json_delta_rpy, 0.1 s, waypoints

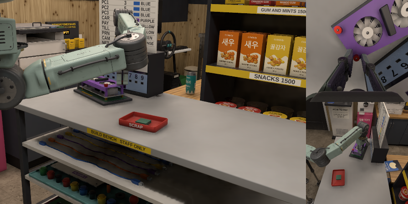R 762 147 91, 0 1 -100, 61 79 0, 22. Base. Camera -123 -876 400, 69 66 -29, 70 -72 4

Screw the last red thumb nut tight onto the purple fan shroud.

{"arm": {"position": {"x": -0.4, "y": -0.4, "z": 0.3}, "rotation": {"roll": -0.3, "pitch": -0.5, "yaw": 42.9}}, "base": {"forward": -0.6, "left": -0.5, "turn_left": 0.0}}
